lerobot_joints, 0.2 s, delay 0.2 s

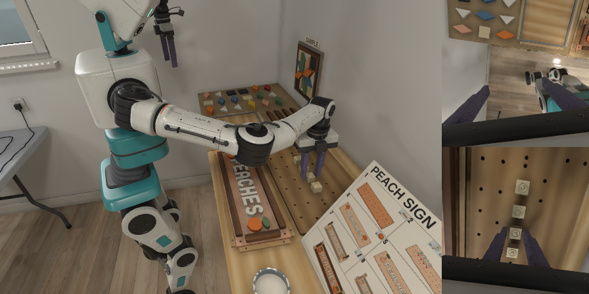R joints 72 45 -76 68 -102 87 -52, 558 -356 29, 0 0 -100, 96 -28 0, 40. L joints 143 77 -104 122 -58 115 -129, 289 341 321, 0 0 -100, 0 -100 0, 128. Torso joints 382. Base. Camera 30 -865 635, 30 77 -56, 91 -41 -8
{"right_j1.pos": 72.4, "right_j2.pos": 45.4, "right_j3.pos": -75.8, "right_j4.pos": 68.1, "right_j5.pos": -101.7, "right_j6.pos": 86.8, "right_j7.pos": -52.2, "right_grip.pos": 31, "left_j1.pos": 143.0, "left_j2.pos": 76.7, "left_j3.pos": -103.7, "left_j4.pos": 122.1, "left_j5.pos": -58.0, "left_j6.pos": 114.9, "left_j7.pos": -128.8, "left_grip.pos": 100, "t1.pos": 381.9, "forward.pos": 0.0, "left.pos": 0.0, "turn_left.pos": 0.0}

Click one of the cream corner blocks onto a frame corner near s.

{"right_j1.pos": 72.4, "right_j2.pos": 45.4, "right_j3.pos": -75.8, "right_j4.pos": 68.1, "right_j5.pos": -101.7, "right_j6.pos": 86.8, "right_j7.pos": -52.2, "right_grip.pos": 11, "left_j1.pos": 143.0, "left_j2.pos": 76.7, "left_j3.pos": -103.7, "left_j4.pos": 122.0, "left_j5.pos": -58.0, "left_j6.pos": 114.9, "left_j7.pos": -128.9, "left_grip.pos": 100, "t1.pos": 381.9, "forward.pos": 0.0, "left.pos": 0.0, "turn_left.pos": 0.0}
